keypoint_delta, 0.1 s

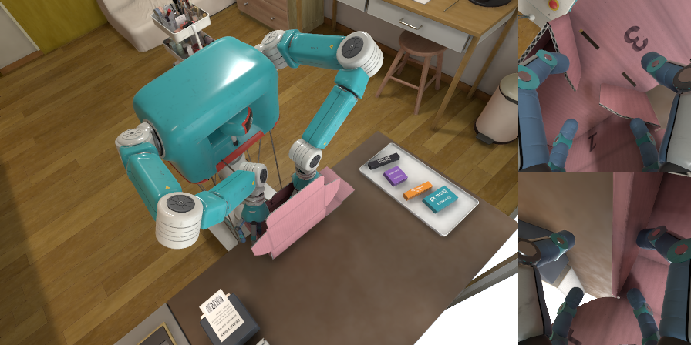R -136 905 359, -5 80 -60, 100 1 -7, 72, tips 0 -43 123, 45 0 123, 0 43 123, -41 0 123. L 28 901 505, 0 100 -1, 78 1 62, 86, tips 0 50 123, 49 0 123, 0 -49 123, -48 0 124. Base. Camera 1739, -12 82 55, 99 14 0

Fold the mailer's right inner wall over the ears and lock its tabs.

R499502501527498490500501512t500508499i487500499m500492499r508500499 L499512501498500500504501507t500500500i507500501m500500500r495500500 B500500500
